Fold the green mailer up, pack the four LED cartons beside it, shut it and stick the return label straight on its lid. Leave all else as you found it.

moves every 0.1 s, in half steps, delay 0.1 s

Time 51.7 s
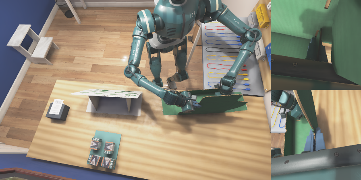C565 R568710314582557495502490401002e470694368 L618756319501581441600500502002e652685412

R558502500500502502500 L560502497498502498500
R558502502500504502500 L560500497498502498500
R556502502 L556500494498502498500
R536502500500502502500 L536500496
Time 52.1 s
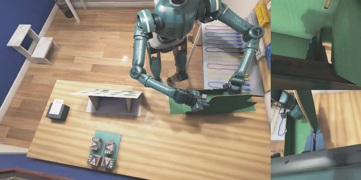C565 R581710314582557494499490401002e479693366 L631756319500581441600500500002e656685416

L514500497
hold
hold
R500502496500500502512 L500502498
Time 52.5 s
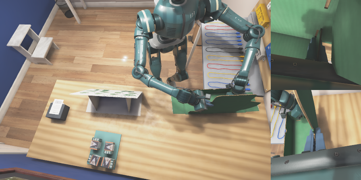C565 R584710314582557494499490400002e482693366 L634756319500581441600500499002e657684417

R500502494500500502528
R500500494 L500504498
R492496492500500502527
R457482482 L500504498498500500500
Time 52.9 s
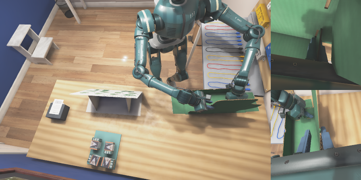C565 R584710313581558494499490400030e483693365 L634756319500581441600499499002e657684417

R415468472
R391474469
R391492475498500500460
R409516482488494503460
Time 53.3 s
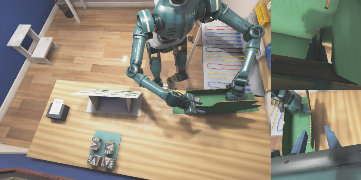C565 R566706308581558493499490401043e474691366 L634756319500581441600499499002e657684417

R430534487476490505461
R456554492462484508500
R476566497449478512500
R486572501443476514500
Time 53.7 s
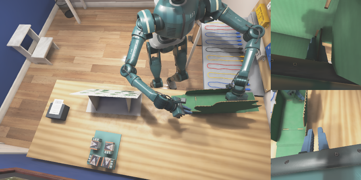C565 R552714306579560488509468406007e463694370 L634756319500581441600499499002e657684417

R488572499443476514500
R498568498443474516500
R510562496445474518500
R520560497445474518500
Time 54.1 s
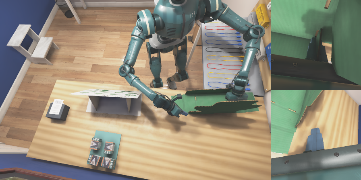C565 R551729305576561476531435430000e459701375 L634756319500581441600499499002e657684417

R522558497447472518500
R524558497449472520500
R528558495453476518500
R540550498470486511500
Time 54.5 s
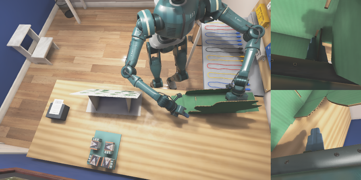C565 R556742305573561468552421468000e462706376 L634756319500581441600499499002e657684417

R548542508
R535524534
R514510557
R509502566500500502500
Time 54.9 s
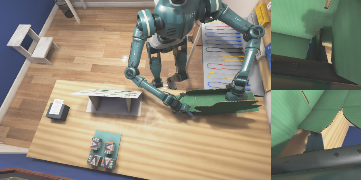C565 R564749309572560466555420477000e467710376 L634756319500581441600499499002e657684417

R521506565498496506500
R540506556493492514500
R552508546489490520500
R563506529485490523500
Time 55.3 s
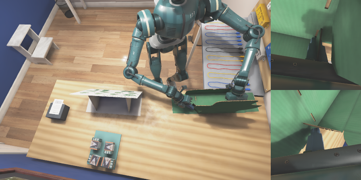C565 R569749322569563466561423482000e464711378 L633756319499581441600500498002e657684417

R568504511483490523500
R569500489481492523500
R561500473481494519500
R550500460487498511500
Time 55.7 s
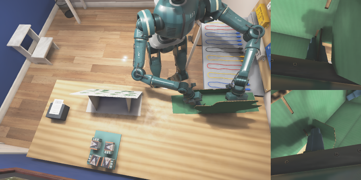C565 R583750323560570461574433496000e478711374 L634756319500581441600499499002e657684417

R530494459494500506500
R502456496502496502500
R476416535508492500500
R456398552520484499500
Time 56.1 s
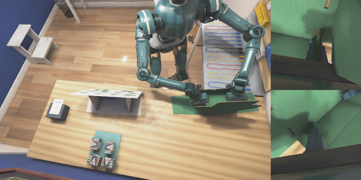C565 R588744320558571461577437500000e487707371 L634756318500581441600499499002e657684417

R444402552528476499500
R425434557528476499500
R407472564524480499500
R395498570520484501500
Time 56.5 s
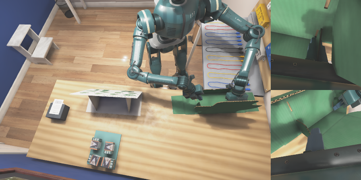C565 R574727331563576482577436500000e473698369 L634756318500581441600499499002e657684417

R399504566516486501500
R438504543510492500500
R477504517
hold
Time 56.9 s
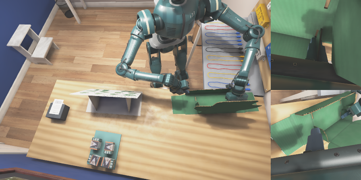C565 R558727342564577494577436500000e455698376 L634756319500581441600499499002e657684417

hold
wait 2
R500500498
R498500498
hold
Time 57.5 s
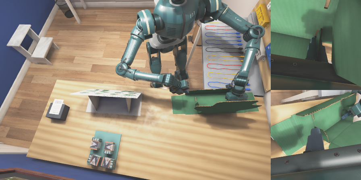C565 R558727342564577494577436500000e455698376 L634756319500581441600499499002e657684417

hold
hold
R497528530504498500500
R493554560506496500500
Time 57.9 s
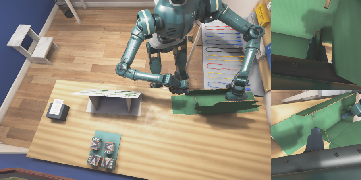C565 R557728342564577494577436500000e455698376 L634756319500581441600499499002e657684417

R495562570
R501558562504498500500
R520554539
R539546514
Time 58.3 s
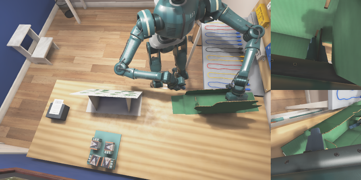C565 R557741356563577499577436499000e450703381 L634756319500581441600499499002e657684417

R548542502
R542540496
R517524471500500498500
R495508442
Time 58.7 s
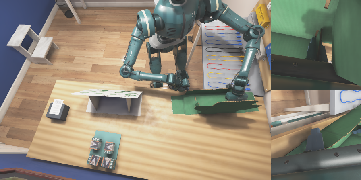C565 R566750356564577499577436499000e458709379 L634756319500581441600499499002e657684417

R495500428
R513500428
R535500437
R550500448
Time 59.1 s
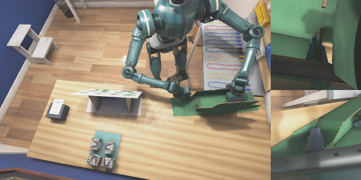C565 R567750342564577499577436499000e463708377 L634756318500581441600500499002e657684417

R563500467498500506500
R569500487499500512500
R568498509499502520500
R563500527499502526500
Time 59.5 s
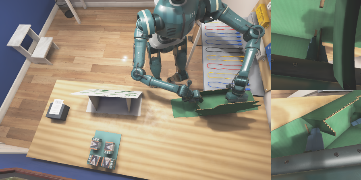C565 R580750337559581500581441499000e478707371 L634756318500581441600500500002e657684417

R548500538499500520500
R531494535500500508500
R506462496498502500500
R486424461494504496500
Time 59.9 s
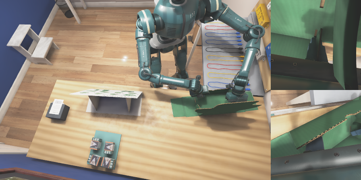C565 R589749343549587499587451499000e491703369 L634756318499581441600500498002e657684417

R460406454486508493500
R437408467480514491500
R417432478483518487500
R401460482489518485500
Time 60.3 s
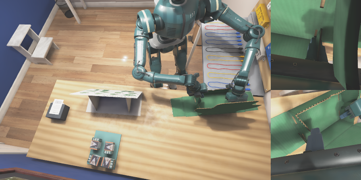C565 R579729335554583485584445498000e482696366 L633756318499581441600500499002e657684417

R389486481497520486500
R385498483501520486500
R383502483501520486500
R381502483501520486500
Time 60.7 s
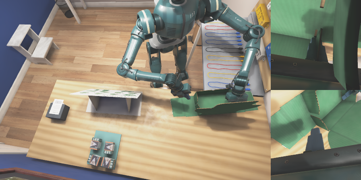C565 R555726331559576474576437488000e457695374 L633756318499581441600500499002e657684417

R381502483501522486500
R391502485501520486500
R432500491500512492500
R476500495
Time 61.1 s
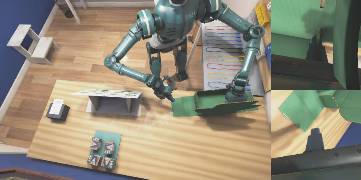C565 R530726327562570465567429477000e436693388 L633756318499581441600500499002e657684417

hold
hold
hold
hold
R500508492500498500500 L502504500499498512500
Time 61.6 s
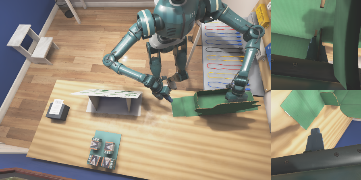C565 R530726327562570464567429477000e434692390 L633756319499581441600500499002e657684417

R499514486500496500500 L504504500499498526500
R499518484500496500500 L504504500499500532500
R499518484498496500500 L506504500497500532500
R499518482498496500500 L506504500497498532500
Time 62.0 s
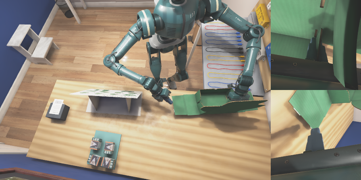C565 R529729324563570466567429479000e435693389 L634756319485579440598517499002e658686419

R505516484498496502500 L506502500499498530500
R526516491 L504502500499498520500
R548516498
R560516503
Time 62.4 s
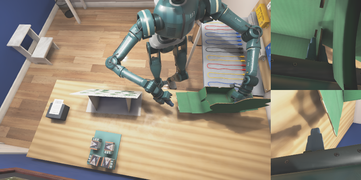C565 R533733322563570467568429481000e438695387 L634755319474575439595532499002e660690422

R558514502 L500504500500500500500
R546508502 L500504500500500490500
R532500499 L498504500503500478500e495472484
R524498501 L496504500501500472500
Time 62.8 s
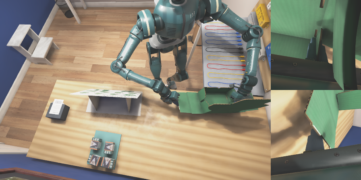C565 R544735323563570467568429481000e445699382 L635756318478577440596527499002e659690422

R524498501 L496504502501500470500
R524498501 L496504502501500470500
R526494501500498502500 L496504500501500470500
R532484501495494522500 L498504500501502480500
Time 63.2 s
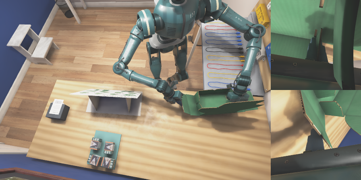C565 R549734323563570467568430481000e449700380 L634756319495580440600506500002e658684418

R540470502490490544500
R544462500490488554500
R544466500490488556500
R544472500490488556500
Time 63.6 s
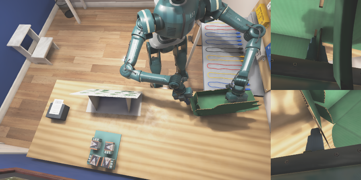C565 R558728323542584466588453491000e462694371 L634756318499581441600500499002e657683417

R546478502492486556500
R546482502494486556500
R542484502494486550500
R526490501495492532500
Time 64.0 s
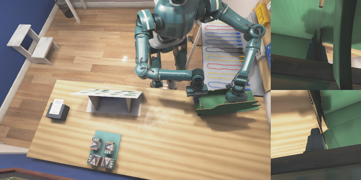C565 R567723324508593463600492502000e487683363 L634756318500581441600500499002e657683417

hold
hold
hold
R510500498500498498514
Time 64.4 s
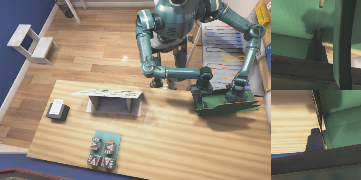C565 R569722324500592461600501504000e496679363 L634756319499581441600500499002e657683417

R516500497502498498527
R520498495
R520498495500498500530
R520502497
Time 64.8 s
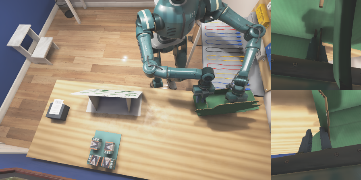C565 R573722323502593462600500505024e498679363 L634756319500581441600500499002e657683417

R518508499500500500526
R518514501 L500504500500500498500
R518518501500500498522
R520524501 L500504500
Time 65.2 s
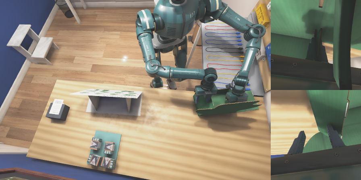C565 R576724323501593462600501505059e502679363 L634756318499580441600500499002e657683417

R520532501500500498516
R518550501
R516564501500500500492
R512574499
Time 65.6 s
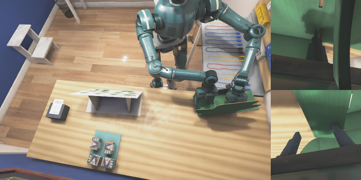C565 R580732323502593462600500506078e506682365 L634756319500581441600500499002e657683417

R508574498500500500482
R502566498
R496556498502500500482e502532508
R490542498
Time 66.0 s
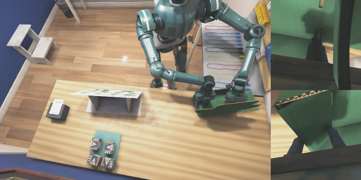C565 R581747323502593462600500506052e508689366 L634756319500580441600500499002e657683417

R488532497500500500481
R488522497
R488512499500500500466
R488506499
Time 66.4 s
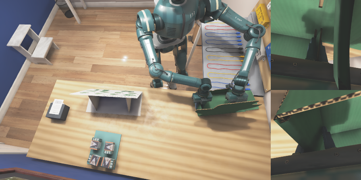C565 R579751323503592462600499506029e507693367 L634756319500580441600500499002e657683417

R486504499
R486504497502500506500
R494504498
R494502498
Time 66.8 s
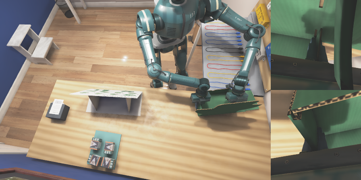C565 R577751323503593462600500506009e504693366 L634756319500580441600500500002e657683417

hold
hold
hold
R498504498500502500509 L500504500500500500509
R500508498
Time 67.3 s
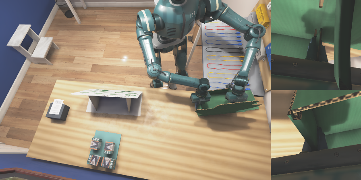C565 R576751323502593462600500506009e504693366 L634756319500580441600500499002e657683417

R500514498
R500522498500500502509
R498526498
R500526498
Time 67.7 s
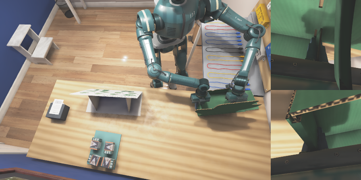C565 R576753322502592462600500506010e504693367 L634756319500580440600500499003e657683417

R500520498502502500500
R500520498
L500504498
L500504498502500500512
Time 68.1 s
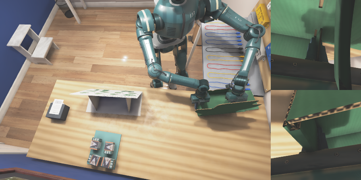C565 R576754323502593463600500506010e505694367 L634756319500580440600500499003e657683417

hold
R500516498 L500504498500500500526
R500514498
R500512496 L502498500502498500500
